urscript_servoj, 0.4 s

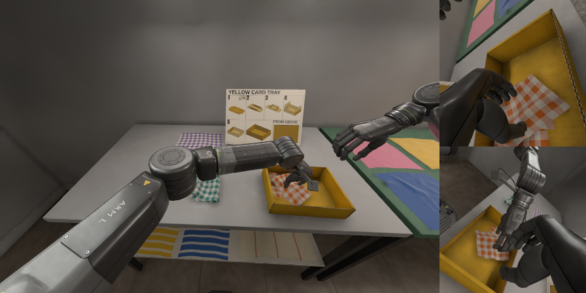R joints 86 56 -54 55 119 -112 -82, 484 -404 1034, -2 18 -98, -9 98 18, 37, tips 15 21 125, 21 73 125, 4 73 125, -13 74 121, -27 76 109. L joints 89 -16 -91 59 74 -51 7, 484 -269 888, 11 5 -99, -34 94 0, 45, tips 15 -17 124, 21 -77 125, 4 -77 125, -13 -78 122, -28 -80 109. Torso joints 253. Base. Head 2 34. Camera 120 -1 1354, 78 3 -62, 4 -100 -1
servoj([1.4936, 0.9826, -0.9452, 0.9677, 2.0821, -1.9517, -1.4351]) # right
rq_move(156) # right
set_thumb([0.015, 0.021, 0.125]) # right
set_index([0.021, 0.073, 0.125]) # right
set_middle([0.004, 0.073, 0.125]) # right
set_ring([-0.013, 0.074, 0.121]) # right
set_little([-0.027, 0.076, 0.109]) # right
servoj([1.5520, -0.2747, -1.5957, 1.0301, 1.2987, -0.8950, 0.1202]) # left
rq_move(135) # left
set_thumb([0.015, -0.017, 0.124]) # left
set_index([0.021, -0.077, 0.125]) # left
set_middle([0.004, -0.077, 0.125]) # left
set_ring([-0.013, -0.078, 0.122]) # left
set_little([-0.028, -0.080, 0.109]) # left
set_torso([0.253])
set_base([0.000, 0.000, 0.0000])
set_head([0.0364, 0.5944])

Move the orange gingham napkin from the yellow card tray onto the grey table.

servoj([1.4919, 0.9840, -0.9447, 0.9692, 2.0828, -1.9510, -1.4351]) # right
set_thumb([0.015, 0.021, 0.124]) # right
set_ring([-0.013, 0.073, 0.121]) # right
set_little([-0.027, 0.075, 0.109]) # right
servoj([1.5405, -0.2718, -1.5991, 1.0323, 1.2893, -0.8814, 0.1234]) # left
rq_move(134) # left
set_base([0.000, 0.000, -0.0003])
set_head([0.0335, 0.5944])
